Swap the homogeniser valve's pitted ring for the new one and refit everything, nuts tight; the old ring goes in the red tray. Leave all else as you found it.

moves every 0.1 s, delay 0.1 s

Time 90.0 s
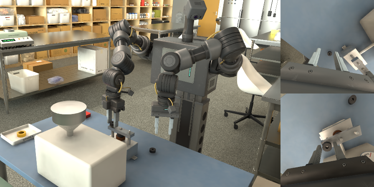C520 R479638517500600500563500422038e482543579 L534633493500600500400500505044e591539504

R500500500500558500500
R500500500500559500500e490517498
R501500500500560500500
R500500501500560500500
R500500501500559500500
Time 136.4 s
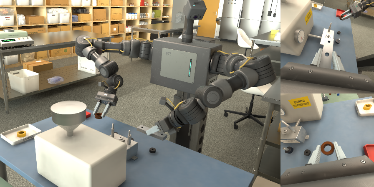C520 R455649562469564430408500540041e424576643 L520628488438564545559500581032e619561490

R460504537499494500500
R459505537499494500500
R459505537499494500500
R459506538499495500500
R460506538499495500500
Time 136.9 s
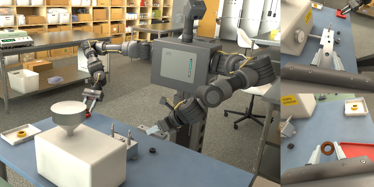C520 R435652580475563427405500532041e426585687 L520628488438564545559500581032e619561491

R461506536500495500500
R463505534500496500500
R471505528500497500500
R479503521500498501500
R488501512
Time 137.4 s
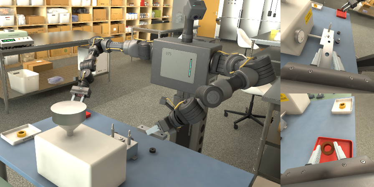C520 R417655597481563425403500524041e435583706 L520628488438564545559500581032e619561490

R494500506500499500500
R498500502
hold
hold
hold
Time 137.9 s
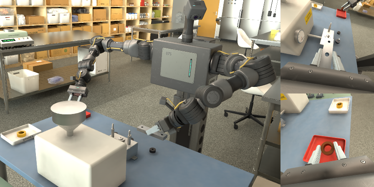C520 R413655600482563424403500523041e436583709 L520628488438564545559500581032e619561490

hold
hold
R501499499
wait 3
R505506497500499500500
R509513494
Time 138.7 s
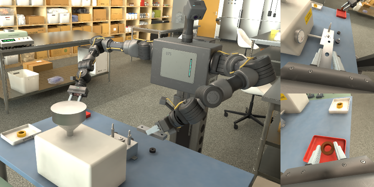C520 R413655600482563424403500523041e436583708 L520628488438564545559500581032e619561491

R510520493
R507521495
R504519498
R501514500e495502491
R500507501
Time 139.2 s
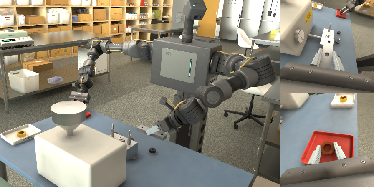C520 R417665597483563424402500522041e433586703 L520628488438564545559500581032e619561490

hold
hold
R501500501500499500500
hold
hold
hold
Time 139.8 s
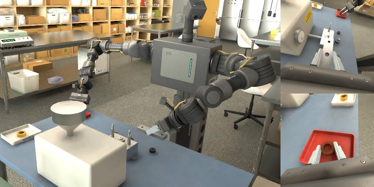C520 R417666597483563424402500521041e432586702 L520628488438564545559500581032e619561490

R500500500500500500511
hold
hold
hold
R500495500
R500487500
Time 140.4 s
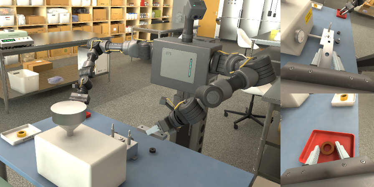C520 R417666597484563424402500521052e432586702 L520628488438564545559500581032e619561490

R498475497500501500506
R494465492500502500500
R485467481500505500500
R473480468500508500500
R466493458500509500500
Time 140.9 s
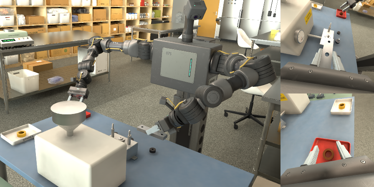C520 R414654594481563425403500524058e433583703 L520628488438564545559500581032e619561490

R463500454500510500500
R463501454500511500500e483501448
R463501455500511500500e486501446
R463500455500511501500e489501445
R463501455500511501500e492503444
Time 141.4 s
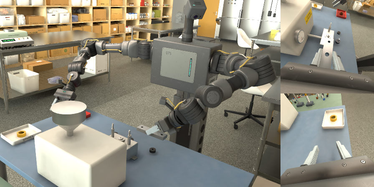C520 R396653572469563429408500540058e425584680 L520628488438564545559500581032e619560490

R463501455500511501500e495502442
R463501455500511500500
R464500456500510500500
R465501458500510500500
R470501463500509501500
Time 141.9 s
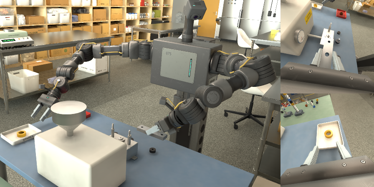C520 R378653550457563435417501555058e423586652 L520628488438564545559500581032e619561490

R476500471500507501500
R484500481500505501500
R491500490
R496500496500502500500
hold
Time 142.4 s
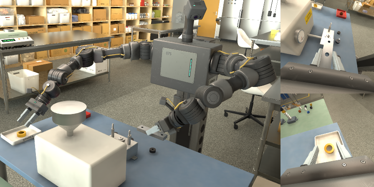C520 R368654537450563440423500564058e427588633 L520628488438564545559500581032e619561490

hold
hold
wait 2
R499505499
R498511498
R496517496
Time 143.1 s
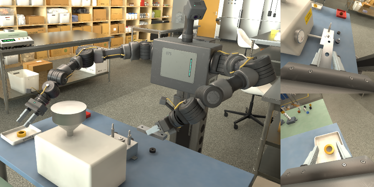C520 R367654536450563441424500565058e427589632 L520628488438564545559500581032e619561490

R495519496
R497518497
R499515499
R500512500
R500510500
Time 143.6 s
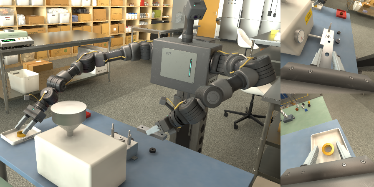C520 R366663535450563441424500565058e430595627 L520628488438564545559500581032e619561490

R500506500
hold
hold
R501499501500500501460
R501499501500500501460
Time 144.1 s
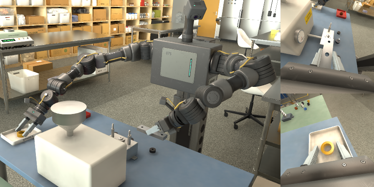C520 R366666535450563441424500565058e430597626 L520628488438564545559500581032e619561490

R500500501500500500460
R500500500500500500460
R500500500500500500490
R500500500500500500490
R500500500500500500490
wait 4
R500491501
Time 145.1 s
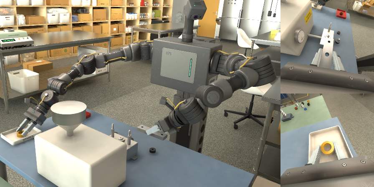C520 R366665535449563441424500565041e430597626 L520628488438564545559500581032e619561490

R501481501
R507467501
R518461501500499500500
R534466502500498500500
R548479503e492481522
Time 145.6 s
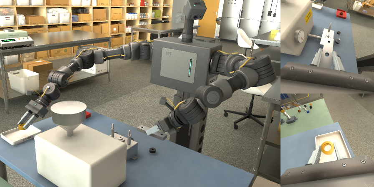C520 R370653535450563440423499564041e428590631 L520628488438564545559500581032e619561490

R557489504500498500500e494485519
R559493504500498500500e496490514
R559494504500498499500
R559493503500498499500
R560493503500498500500
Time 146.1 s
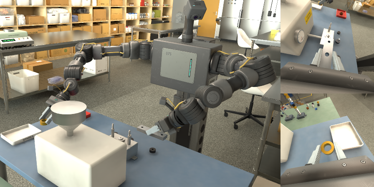C520 R397648537452563439421500562041e425583639 L520628488438564545559500581032e619561490

R560494504500498500500
R560494503500498500500
R560494503500498500500
R560495503500498500500e507492473
R559494503500498500500e510491466
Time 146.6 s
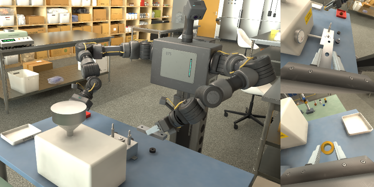C520 R426645539453562437419499559041e425582636 L520628488438564545559500581032e619561491

R560494503501498500500e516490456
R560495502501498500500e523482445
R560495498e536467433
R559495495500499500500e549453425
R559494491500499500500e565447422
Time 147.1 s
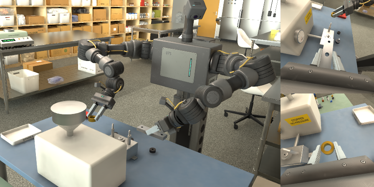C520 R455642540456562435417500556041e434574614 L520628488438564545559500581032e619561490

R558496489e577450428
R557496483e585455436
R554498479e587463449
R551498475e578474463
R548499473e560490474
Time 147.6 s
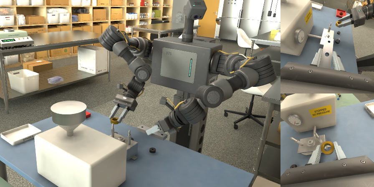C520 R482641532456562435417499555041e470552582 L520628488438564545559500581032e619560490

R535500471e536503484
R519502470
R501504471e493515498
R491504472
R485504476
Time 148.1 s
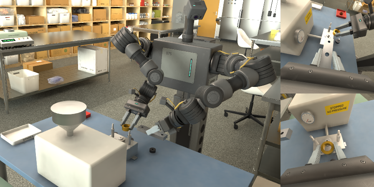C520 R494642517456563436417499556041e486552574 L520628488438564545559500581032e619561490

R486503480
R490502487
R494501493
hold
hold
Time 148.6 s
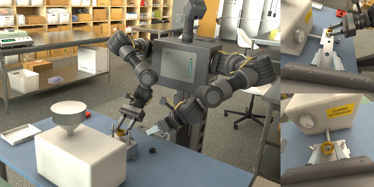C520 R489644509456563435417500556041e481556575 L520628488438564545559500581032e619561490

R500499500
hold
hold
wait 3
R500499502
hold
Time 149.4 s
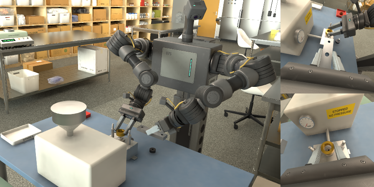C520 R489643509456563435417500555041e481556575 L520628488438564545559500581032e619561490

hold
hold
R500504501
R500509501e496511499
R500511500e493517499
R499510500e493517499
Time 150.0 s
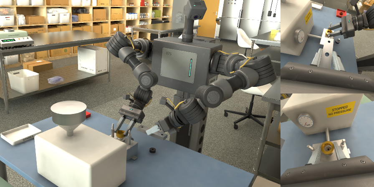C520 R489646510456563435417499555041e480558575 L520628488438564545559500581032e619561490

R500509500e496513499
R500507501
R500505501
R500502501
hold
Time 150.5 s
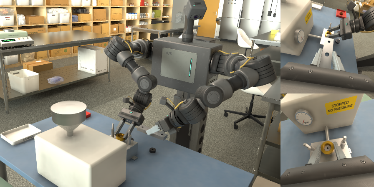C520 R488649509456562435417500555041e478563575 L520628488438564545559500581032e619561490

hold
R500500500500500500500
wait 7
R500500500500500500510
R500500500500500500507
hold
hold
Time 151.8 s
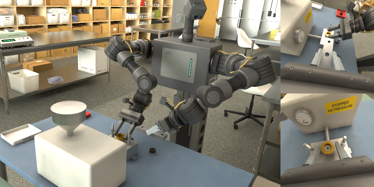C520 R488649509456562435417500555051e478563575 L520628488438564545559500581032e619561490

R501498502
R504494507
R509489513500500500506
R513486520
R517489526501500500500e517481497
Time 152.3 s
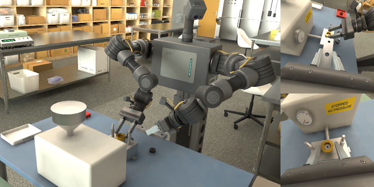C520 R490647511457563435417500555048e479562575 L520628488438564545559500581032e619561490

R519502532502500499500e524483494
R519515536503500498500e527496491
R516520532503501498500e525501491
R511517524503501498500e523500493
R506510514e515498496
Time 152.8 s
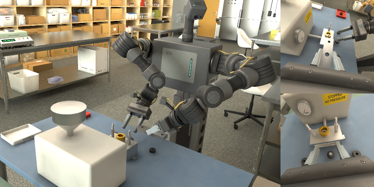C520 R498649526458565437417500555054e489557572 L520628488438564545559500581032e619561490

R504505508e507499498
hold
hold
hold
hold
R500500501
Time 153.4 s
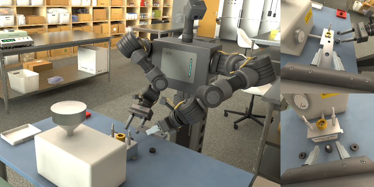C520 R500652530458567438417500556054e493557571 L520628488438564545559500581032e619561490

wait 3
R499505499
R498511497
R497517496
R497519495
R498517497
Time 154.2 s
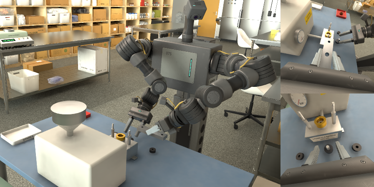C520 R499657529458567438417500556054e493560570 L520628488438564545559500581032e619561491

R499515499
R500512500
R500511501
R500507501
hold
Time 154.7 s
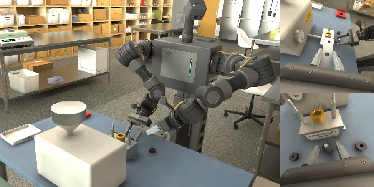C520 R499664528458567438417500556054e492568569 L520628488438564545559500581032e619561491

hold
R501499500500500500460
R500499500500500500460
R500499500500500500460
R500499501500500500460
R500499501500500500466
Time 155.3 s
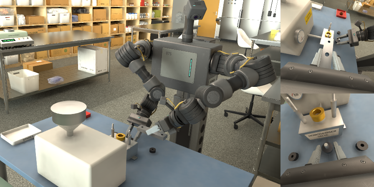C520 R499664528458567438417500556034e492568569 L520628488438564545559500581032e619561490

hold
hold
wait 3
R501491501
R501481501
R500465500
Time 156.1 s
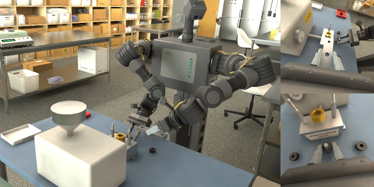C520 R499662528459567438417500556033e492567569 L520628488438564545559500581032e619561490

R499454500e496457510
R498446496e494452514
R495448491e489456517
R488462476e483474515
R481482465e480493510
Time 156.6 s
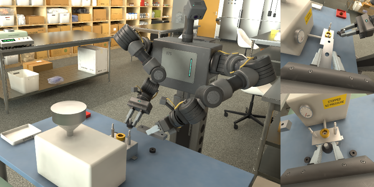C520 R498640525458567438417500556033e489548574 L520628488438564545559500581032e619561490

R480496464
R483502471
R487503479
R490502484
R494501492
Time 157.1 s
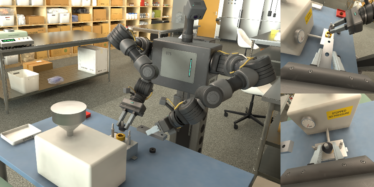C520 R489638511458567439417499556033e481549577 L520628488438564545559500581032e619561490

hold
R500500500
hold
hold
R501505501
R500510501e496512498
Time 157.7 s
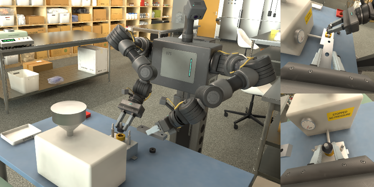C520 R488639509458567438417500556033e480550577 L520628488438564545559500581032e619561490

R500513501e493517498
R500511501e492516499
R500510501
R500509501
hold
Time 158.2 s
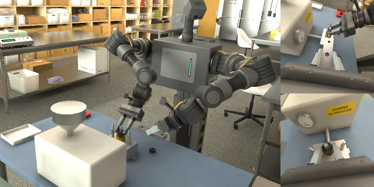C520 R488645509458567438417500556033e478557576 L520628488438564545559500581032e619561490

hold
R500501501
hold
hold
R500499500
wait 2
R500499501
R500500501500500500513
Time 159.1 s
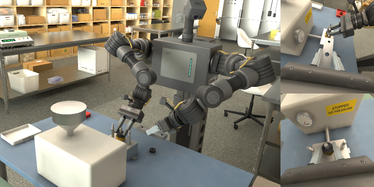C520 R488645509458567438417500556033e478557576 L520628488438564545559500581032e619561490

hold
hold
hold
hold
R503496505
R508492512
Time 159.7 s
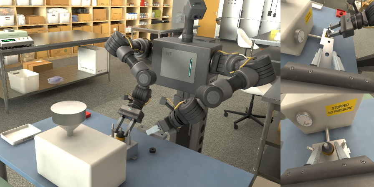C520 R488645509458567438417500556046e478558576 L520628488438564545559500581032e619561490

R512488519501498500500
R514485525502497500500
R508487526506494499500
R501494523510490497500
R493500519512487495500
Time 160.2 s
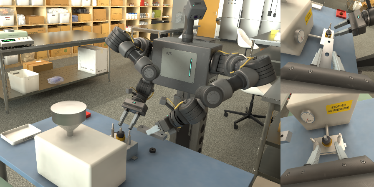C520 R493640518461569439415498552046e478551578 L520628488438564545559500581032e619561490

R490503516513485495500
R489504515514485495500
R490504515515485495500
R491504516514485496500
R491505516514484496500e479498520
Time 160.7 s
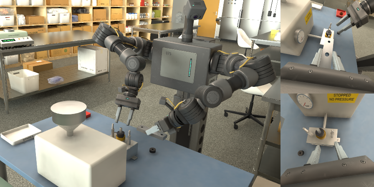C520 R489641526480584450405496530046e460549590 L520628488438564545559500581032e619561490

R491507516514484496500 L495499504
R490508517514484497500 L488499509
R491510517514485498500 L477499518
R492511518514485499500 L466498526500500501500
R493514518514484500500 L458498532
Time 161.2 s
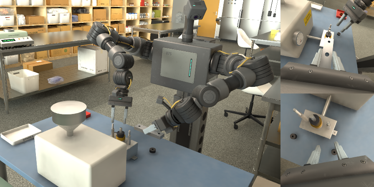C520 R484645534496595468400497502046e452549597 L516629491438564545559500581032e616561491

R493516518514484500500 L454498534
R494518518513484501500 L457500533
R495518517513484502500 L462502529
R496516515511486502500 L470505523
R497512512509489502500 L477507517
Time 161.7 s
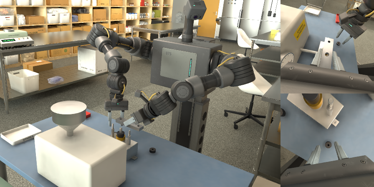C520 R481653542501599490403499475046e453552595 L495629507438564545559500581032e599563493

R498508508506493501500 L486506511
R499505505503496501500 L492504506
L497502503
hold
R501500501501500500500
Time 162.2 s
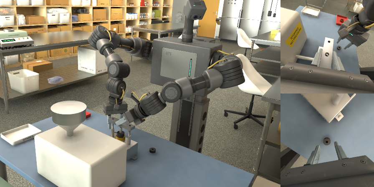C520 R480657546500600499407500464046e455554592 L488632512438564545559500581032e592566494

hold
R500500500500500500500
R500499500 L501499500
L501501500499500500500
L501503500
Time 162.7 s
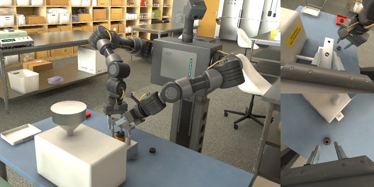C520 R480657546500600500407500464046e455554592 L488632512438564545559500581032e592566494

L501505500
L501505500
L500505500
L500505500
L500505501
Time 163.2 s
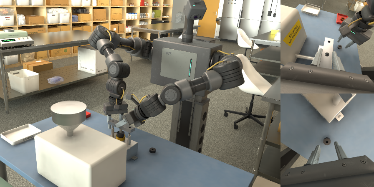C520 R480657546500600500407500464046e455554592 L488635512438564545559501581032e592567494

L501505501
L501505500
L501505500
L500505500
L500505500
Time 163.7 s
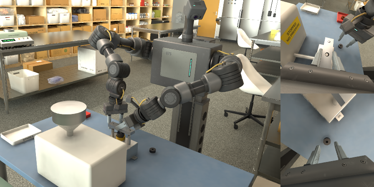C520 R480657546500600500407500464046e455554592 L488638512438564545559501581032e592569494

L500505500
L500505500
L501504500
hold
L501500501
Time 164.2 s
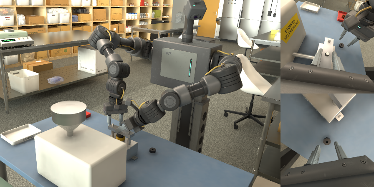C520 R480657546500600500407500464046e455554592 L488641512438564545559501581032e591571494

L501500501500501500500
hold
L500500500
L500501500500500500514
hold
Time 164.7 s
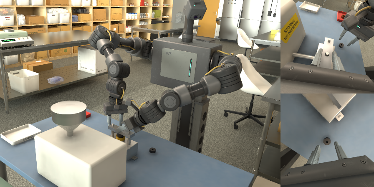C520 R480657546500600500407500464046e455554592 L488641512438564545559501580032e591571494

hold
hold
L500499500
R500503501500498500500 L504493498
R500507501500495500500 L509487494
R501512500500491500500 L518480488
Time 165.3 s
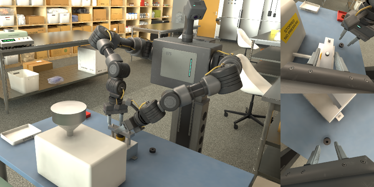C520 R480657546500600500407500463046e455554592 L488641512438564545559501580046e591571494

R501515499500489500500 L526478484e525480495
R501516500500491500500 L535482479
R500516501500494500500 L541489476
R501515500500497500500 L537495479
R501514499 L528496484
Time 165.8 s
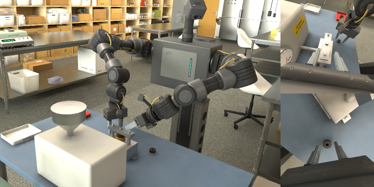C520 R480664546500600500413500450046e456558590 L502632503438564545559501581046e605564492

R500509500 L517498490
R499504501 L509499494
L503500499
hold
hold
